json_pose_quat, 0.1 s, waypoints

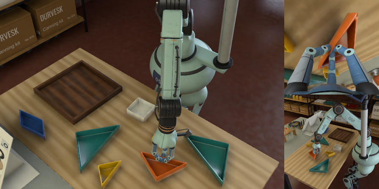R 434 278 58, 16 7 -99, 91 37 17, 0, tips 0 -10 146, 5 4 146, -5 4 146. Base. Camera 1063 696 1130, -55 -46 -70, -64 77 1
{"arm": {"position": [0.434, 0.278, 0.058], "rotation": [0.046, 0.556, 0.827, 0.073], "gripper": 0.000, "thumb": [0.000, -0.010, 0.146], "index": [0.005, 0.004, 0.146], "middle": [-0.005, 0.004, 0.146]}, "base": [0.000, 0.000, 0.000]}

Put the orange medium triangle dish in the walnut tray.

{"arm": {"position": [0.432, 0.195, 0.110], "rotation": [0.051, 0.609, 0.789, 0.071], "gripper": 0.026, "thumb": [0.000, 0.013, 0.131], "index": [-0.022, -0.013, 0.122], "middle": [0.022, -0.013, 0.121]}, "base": [0.001, 0.000, 0.000]}
